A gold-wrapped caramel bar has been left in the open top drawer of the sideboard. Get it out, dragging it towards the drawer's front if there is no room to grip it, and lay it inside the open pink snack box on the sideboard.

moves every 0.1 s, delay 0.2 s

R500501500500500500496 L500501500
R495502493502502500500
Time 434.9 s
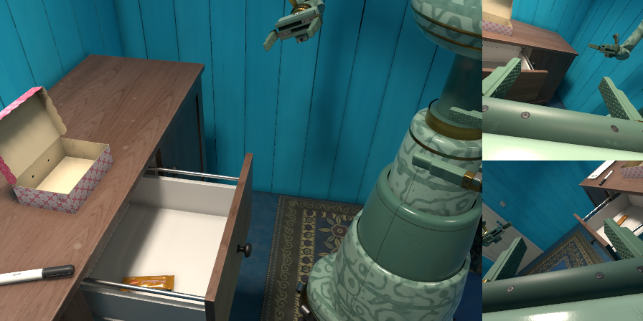C539 R531595488463507407417543536110e555520537 L576588375429507570567479571110e672551366

R486503481506504500496
R478503470510506499500
R473504463512507499496
R471506460512507499500
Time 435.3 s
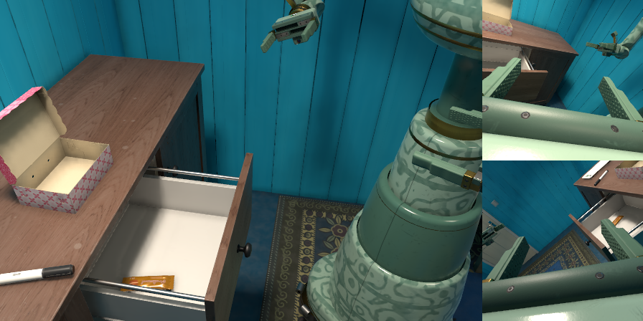C539 R526596482459513410419541542102e553519537 L576588375429507570567479571110e672551366

R469506459512507499496
R468506459512507499500
R467506459511507499496
R468507459511506499500
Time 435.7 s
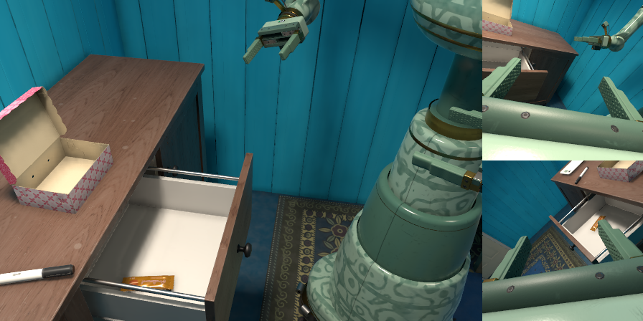C539 R511598462449530420426532559094e546517535 L576588375429507570567479571110e672551366

R467507461511506499496
R467507461511506499500
R467508461510505499496e488517475
R467508461510504498500
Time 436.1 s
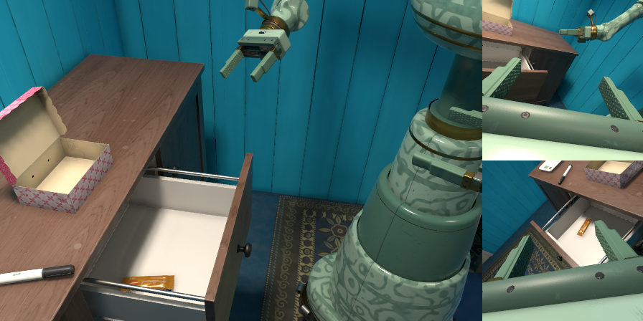C539 R498600446443542429432524569086e544522530 L576588375429507570567479571110e672551366

R467508461511504498496
R467508461511504498500
R467508462511504498496
R468507463511504497500
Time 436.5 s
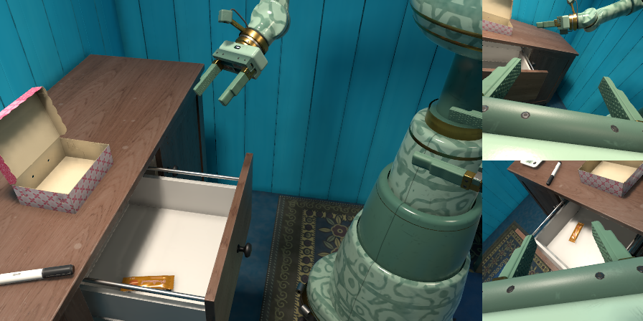C539 R481604426439554442438513577078e534530511 L576588375429507570567479571110e672551366

R470507465511504497496
R474506470510504497500
R479504476509503498500
R487502485506502498500
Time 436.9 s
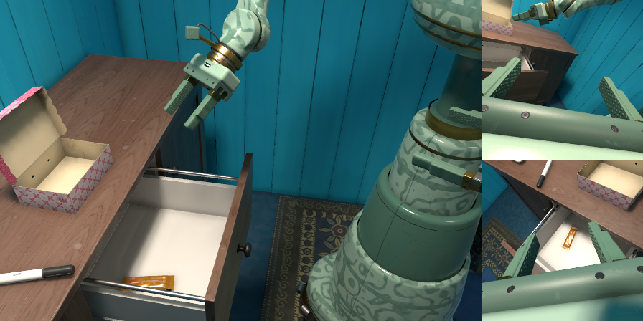C539 R468606411438564454443503582070e524530490 L576588375429507570567479571110e672551366

hold
R500501500
hold
hold
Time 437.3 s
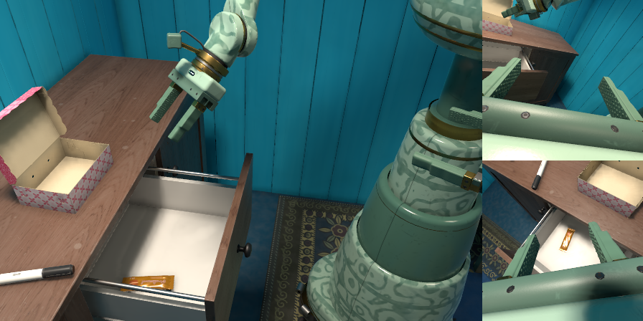C539 R465606406439567459444500583070e522529483 L576588375429507570567479571110e672551366

hold
hold
R500502501
hold
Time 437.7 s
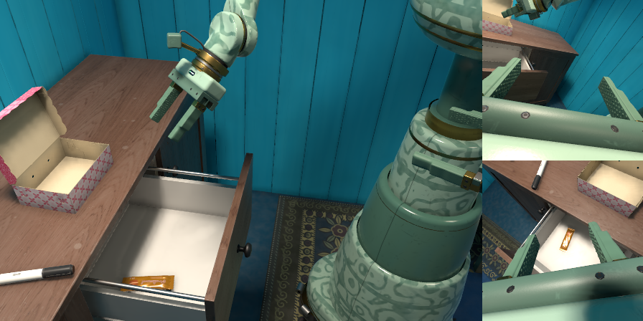C539 R465606406439567459444500583070e522529483 L576588375429507570567479571110e672551366

R500502500
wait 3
L500502500
L500503500
Re497500503 L500504500e503502495
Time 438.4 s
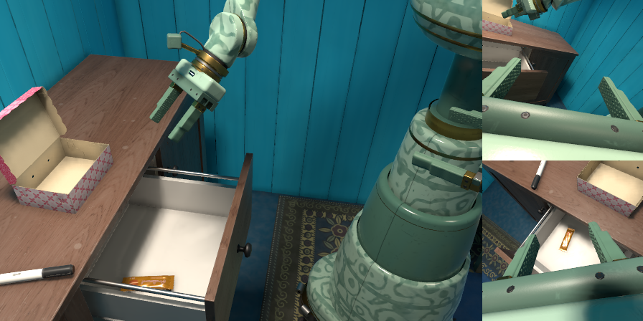C539 R465607407439567459444500583070e522529483 L576588375429507570567479571110e672551366

L500505500e504503493
R500500500e496501505 L501506500e504504494
Re496502505 L501508500e503505495
Re496503505 L500509500e502506495
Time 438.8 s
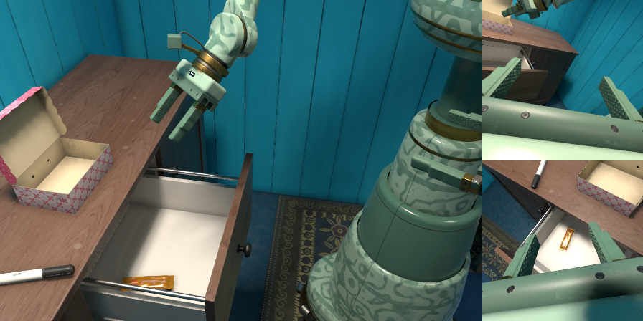C539 R465607407439567459444500583070e521529484 L576590375429507570567479571110e673552364

Re496503506 L500510500e502507496
Re496504506 L500511500e502508496
R500501500e495505507 L500512500e502510496
Re495505507 L500513500e503511496
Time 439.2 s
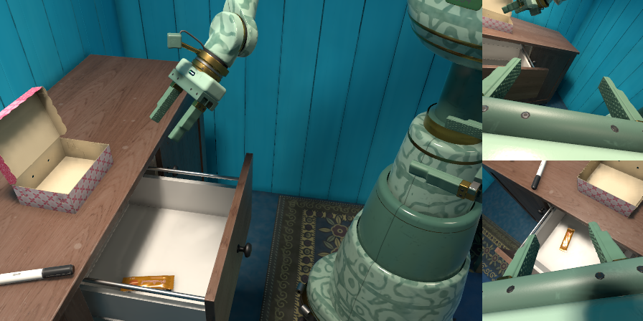C539 R465607407439567459444500583070e520531486 L576593375429507570567479571110e673555362

Re495505507 L500514500e503512496
Re495506507 L500515500e502512496
R500501500e495507507 L500516500e502513496
Re494507507 L501517500e502514496
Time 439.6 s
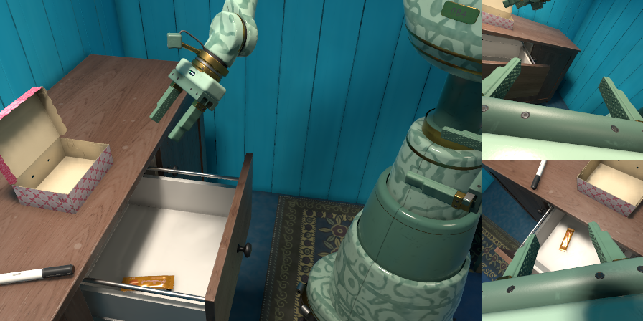C539 R465607407439567458444500583070e517535489 L576599375429507570567479571110e674561360

Re494508507 L501518500e503515496
Re494508508 L500519500e502516496
Re494509507 L500519500e502517496
R499500500e494509507 L500520500e502518497
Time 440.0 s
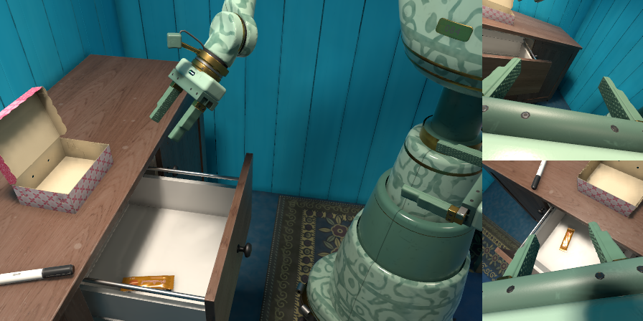C539 R465607407439567459444500583070e515539492 L576606375429507570567479571110e674568359

Re494510507 L500521500e502518497
Re494510507 L500521500e502518496
Re494510506 L501522500e502518496
Re494510506 L501523500e501518497
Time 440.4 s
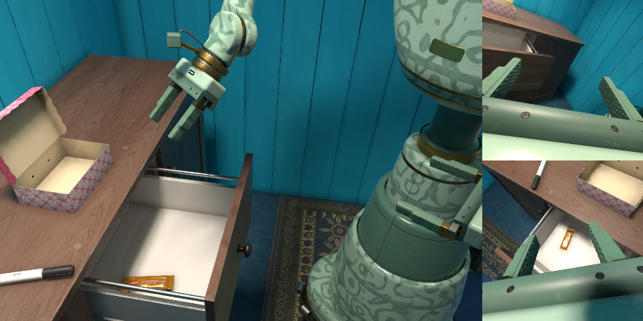C539 R465606407439567459444500583070e513542494 L576614375429507570567479571110e674574358

Re494510505 L500523500e500518497
Re495510505 L500524500e500519497
Re495511505 L500524500e500519497
Re495511505 L500523500e501519497
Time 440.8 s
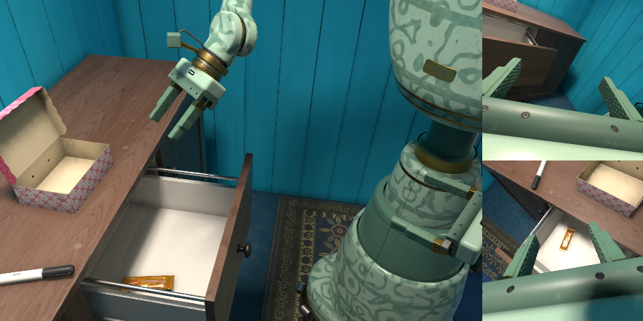C539 R465606407439567459444500583070e511547497 L576623375429507570567479571110e674583357

Re494511504 L500522500e501518496
Re494510504 L500522500e501518496
Re495511504 L500521500e502518497
Re495511503 L500521500e502518497
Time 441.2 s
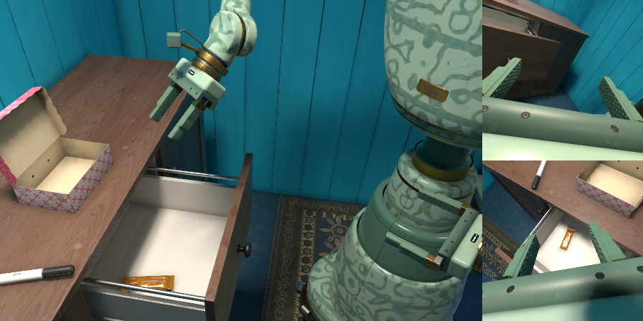C539 R465606407439567458444500583070e509552499 L576633375429507570567479571110e673591355

R499501500500500501500e495511503 L501521500e502518497
Re495511503 L500521500e501518497
R500501500e495511503 L500521500e501518497
Re494511502 L500521500e501518496
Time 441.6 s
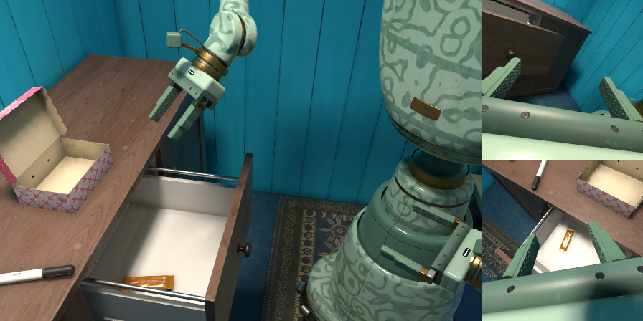C539 R464606407439567458444500583070e507558500 L576642375429507570567479571110e673600354

Re494512502 L501522500e501518496
Re494512502 L501522500e501518497
Re494511501 L500521500e501518497
Re494512501 L500521500e501518496
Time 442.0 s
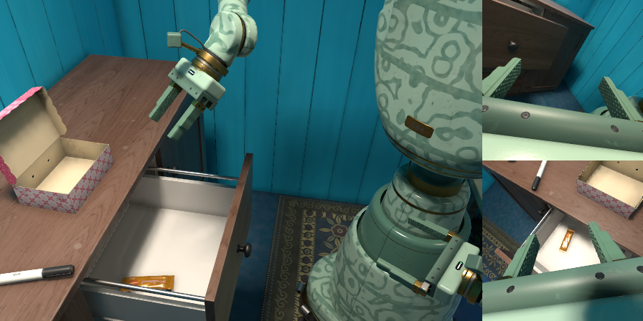C539 R465606407438567458444500583070e504563501 L576651375429507570567479571110e673608353

Re494512501 L500521500e501518496
Re494512500 L500522500e501518496
Re494512500 L500522500e501518496
Re494512500 L500521500e501517496
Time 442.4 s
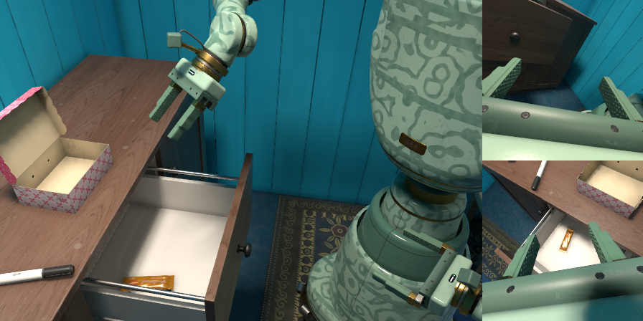C539 R465606407438567458444500583070e502569502 L576660375429507570567479571110e673616352

Re494512499 L501520500e501517496
R500502501e494512499 L501519500e502516496
Re493512499 L500519500e502516496
Re493512498 L500517500e502516496
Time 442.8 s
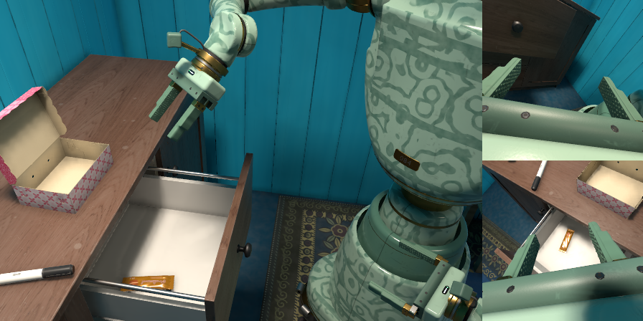C539 R465606407439567458444500583070e499576502 L576670375429507570567479571110e673626350

Re493511497 L500516500e502514496
Re494509497 L500516500e501513496
Re495508497 L500515500e500511497
Re495507497 L500514500e500510497
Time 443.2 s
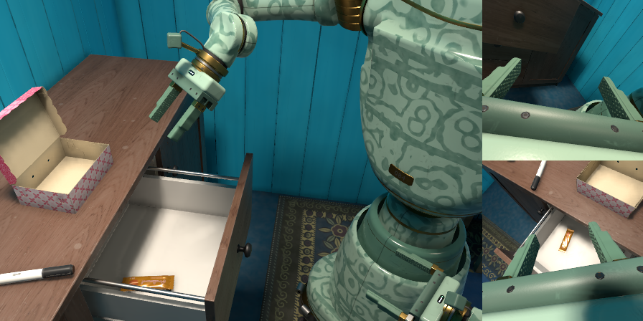C539 R465606407438567458444500583070e496581501 L576677375429507570567479571110e673633348

R500502500e495506497 L500513500e500509497
Re496506498 L500512500e500508497
Re496506498 L501511500e500507497
R500502500e496505498 L501510500e501506497
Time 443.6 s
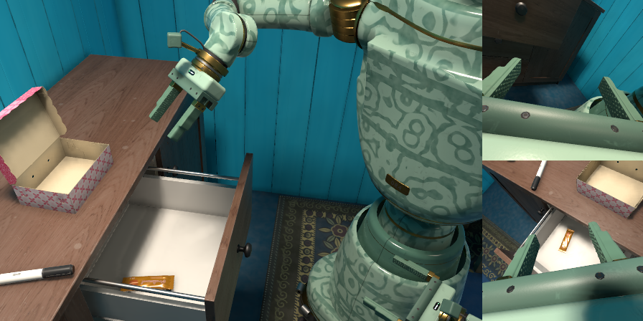C539 R465606407439567458444500583070e495584500 L576682375429507570567479571110e673637348

Re497504498 L500509500e501506497
L500508500e500504497
L501506500e501503497
L501505501e501502498
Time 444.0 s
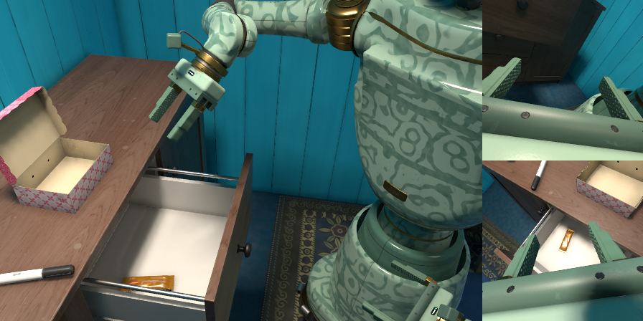C539 R465607407439567458444500583070e493587500 L576687375429507570567479571110e672641346

R500503500 L500504501e501501498
R500502500 L500503500
hold
hold
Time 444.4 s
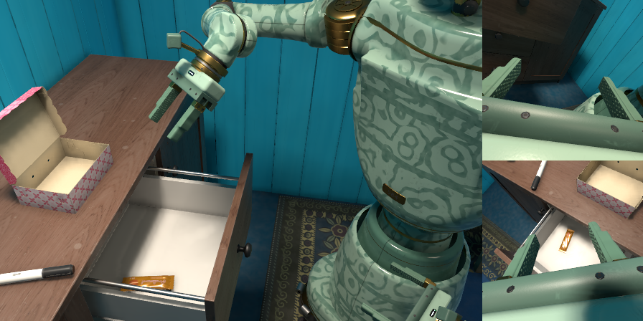C539 R465607407439567458444500583070e493588500 L576688375429507570567479571110e672641346

hold
R499515497501502499500
R498531494501504497500 L500501500
R497542491501506496500
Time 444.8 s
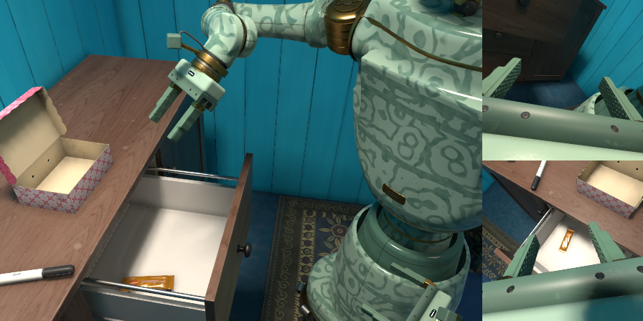C539 R464609406438568460445500583070e492589499 L576688375429507570567479571110e672641346

R496549490501507496500
R497552489502507496500
R497553489502507496500
R496554489502507496500
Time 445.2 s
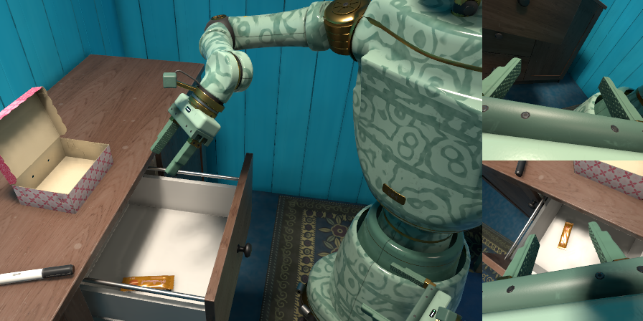C539 R463629402439572467453501588070e491598491 L576688375429507570567479571110e672641346

R496554489502507496500
R496554489502507495500
R496553490501507495500
R496554490501507495500
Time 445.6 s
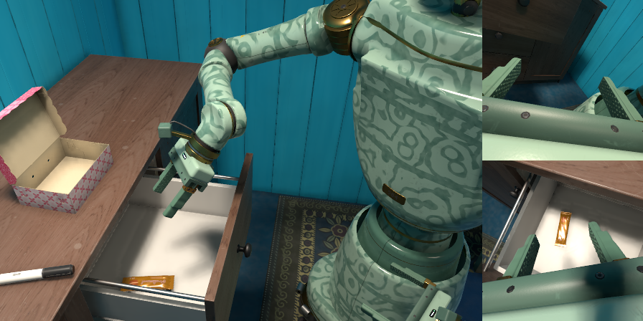C539 R461650397441577475462501592070e491606484 L576688375429507570567479571110e672641346

R495553490502507495500
R495550490502507496500
R496546491502506496500
R497537493501505497500
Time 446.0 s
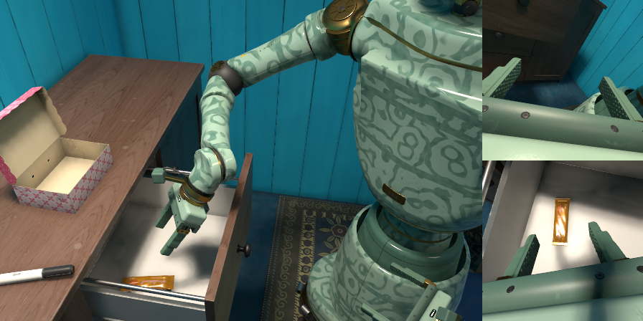C539 R458676392445582485474501597070e495618471 L576688375429507570567479571110e672641346

R498527495500503498500
R499515498500502498500
hold
R500501500500500500500
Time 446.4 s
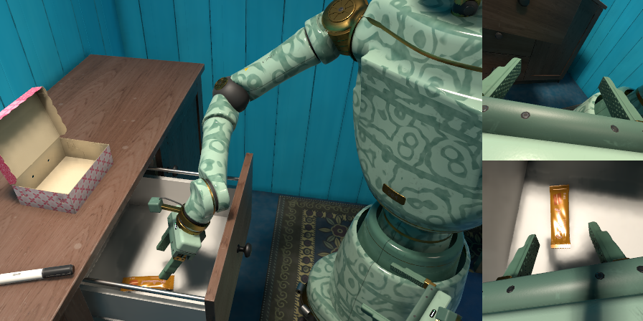C539 R457687390448584489479500598070e497622465 L576688375429507570567479571110e672641346

hold
R498502499
R489509497
R480518494500500499500
R479523493500500498500
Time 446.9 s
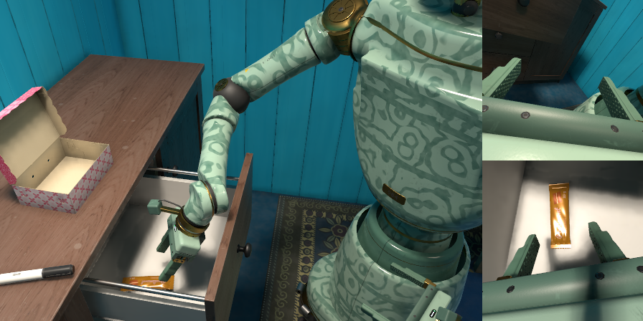C539 R457688390448585489479500598070e497623464 L576688375429507570567479571110e672641346

R482523493
R487520495
R493515498
R497509499
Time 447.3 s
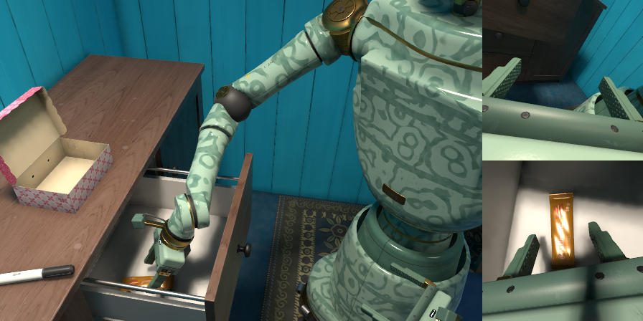C539 R448697387450586489480500598070e498624456 L576688375429507570567479571110e672641346

hold
R500501500
R500500501500500500460
R500501500500500500460
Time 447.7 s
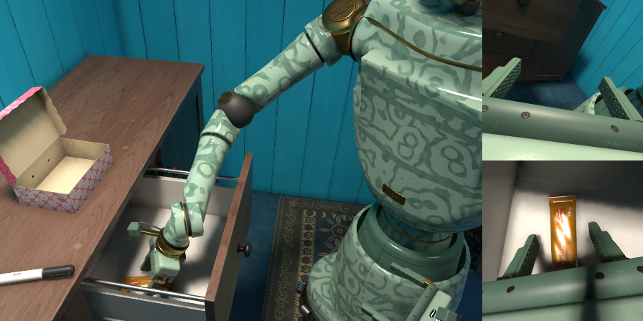C539 R446701386450586489479501598070e500625453 L576688375429507570567479571110e672641346

R500501500500500500462
hold
R500501500
hold
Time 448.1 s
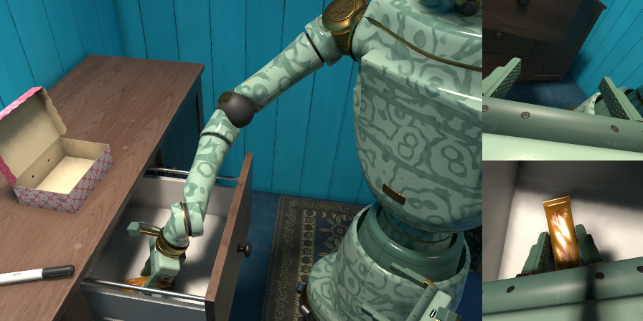C539 R446701386450586489479500598036e500625453 L576688375429507570567479571110e672641346

hold
R505490501500499500500
R509477502500498500500
R512467502499497501500e488487522
R515461502499496501500
R516456504499494501500
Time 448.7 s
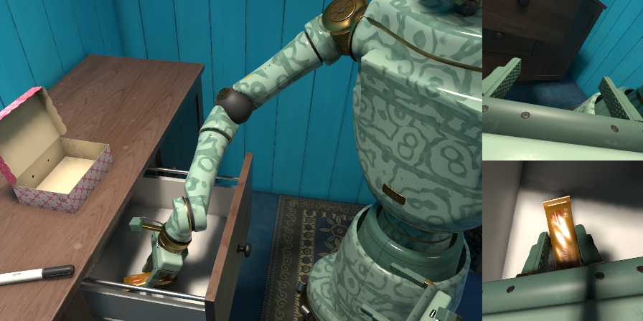C539 R448695387450586488478500598036e498624457 L576688375429507570567479571110e672641346

R516453505499493501500
R515451505499493502500
R512449505499492502500
R508449507499492502500
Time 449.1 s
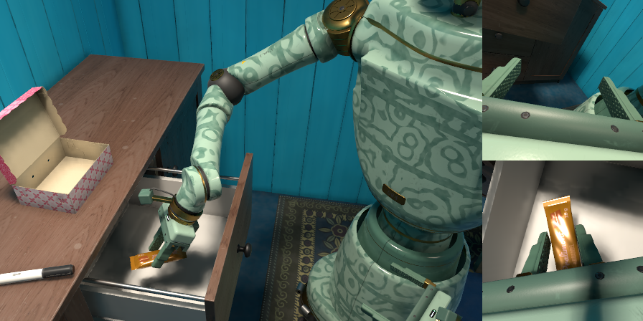C539 R456674388449584481468502595036e493615471 L576688375429507570567479571110e672641346

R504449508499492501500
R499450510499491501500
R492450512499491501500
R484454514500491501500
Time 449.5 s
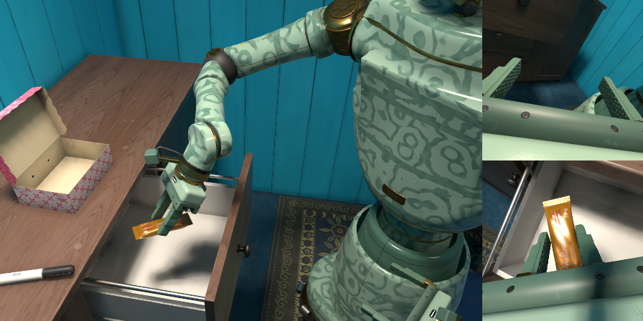C539 R459654391449582474458503591036e490608477 L576688375429507570567479571110e672641346

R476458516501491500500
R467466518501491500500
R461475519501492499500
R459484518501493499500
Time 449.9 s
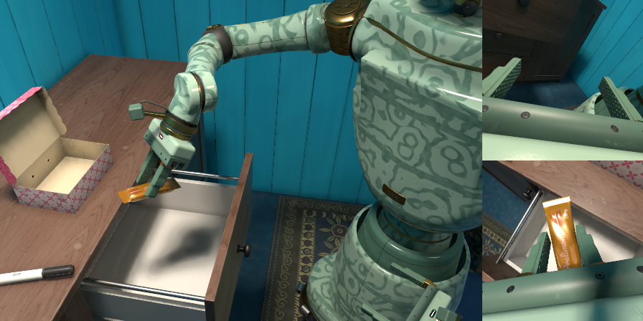C539 R451631398453582467444502583027e489595488 L576688375429507570567479571110e672641346

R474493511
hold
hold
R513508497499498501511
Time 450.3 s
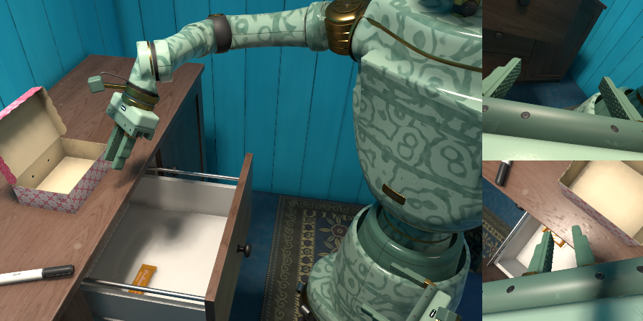C539 R438625404457583464438502578027e489593490 L576688375429507570567479571110e672641346

R525516493499496502521
R533524490498494503500
R535532488498493504510
R533539488498492504500
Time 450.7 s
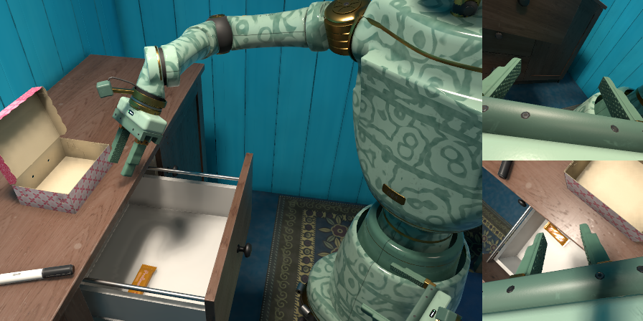C539 R445630402456581461435501576048e491596492 L576688375429507570567479571110e672641346

R528544488497492503511
R520549489497492503500
R512552490498491504500
R505553492499492503500
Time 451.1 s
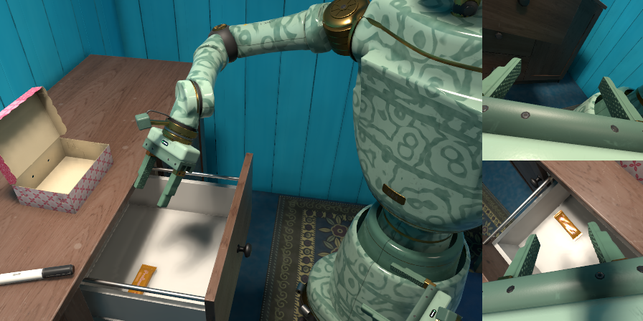C539 R457645397457578454427500569068e493602493 L576688375429507570567479571110e672641345

R499553494499492503500
R494550495499493503500
R491546497499494502500
R491537498499495501500
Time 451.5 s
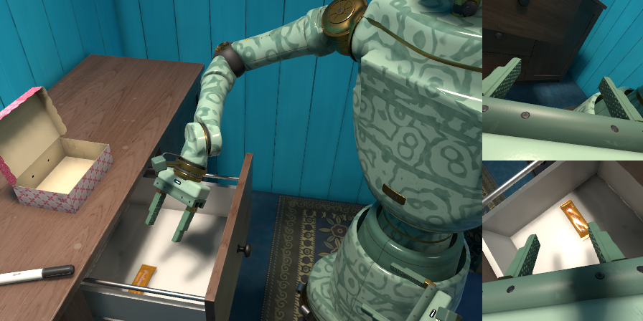C539 R459670393460575447418497558069e497614490 L576688375429507570567479571110e672641345

R492526499499497501500
R495515500500498501500
hold
hold
